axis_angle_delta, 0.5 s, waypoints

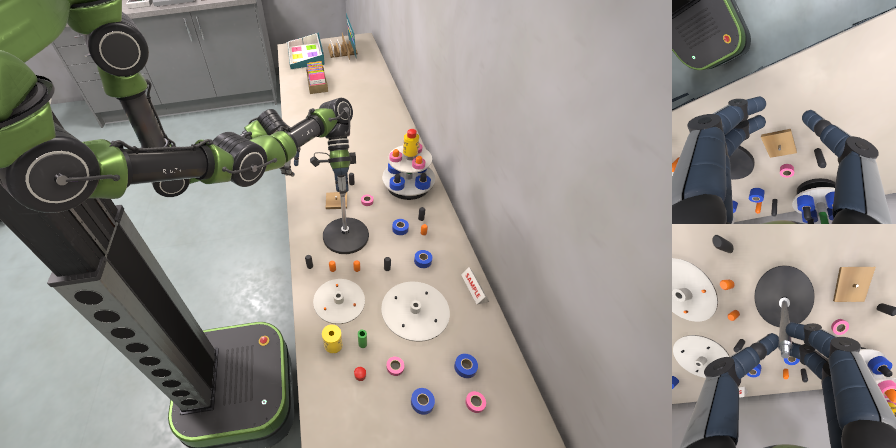R 561 160 218, 0 0 -100, 7 100 0, 4, tips 0 -13 144, 12 11 145, -12 6 145. L 408 411 132, 0 0 -100, 47 88 0, 40, tips 0 29 145, 12 -28 146, -12 -28 146. Base. Camera 486 -746 1044, 3 68 -73, 99 -13 -7

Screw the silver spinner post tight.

right position: 0.0 0.2 0.0; rotation: 0.00 0.00 1.00 69.0; gripper: 0.4; thumb: 0.0 0.1 0.0; index: 0.0 0.0 0.0; middle: 0.0 0.1 0.0
left position: -0.1 -0.1 0.0; gripper: 4.0; thumb: 0.0 0.1 0.1; index: 0.0 0.0 0.0; middle: 0.0 0.0 0.0
base: 0.1 0.0 0.0
